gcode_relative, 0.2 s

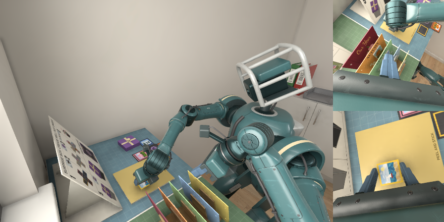R 560 32 39, 25 -45 -86, -89 -46 -1, 55. L 407 226 245, 42 -41 -81, -70 -71 -1, 0. Base. Camera 576 591 624, -18 -89 -42, -98 18 3

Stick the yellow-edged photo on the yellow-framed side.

T1 G91 G1 X-7.1 Y-11.3 Z17.4 A0.0 B0.0 C5.5 S51.2
